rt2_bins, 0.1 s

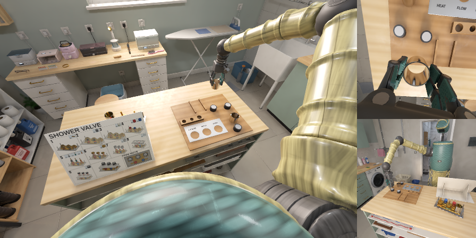R 830 -500 1050, -1 0 -100, 17 99 -1, 54. Base. Head -16 50. Camera 124 -23 1615, 61 -17 -77, -27 -96 0

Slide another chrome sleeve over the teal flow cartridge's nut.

0 127 150 127 128 128 128 146 128 128 128 128 128
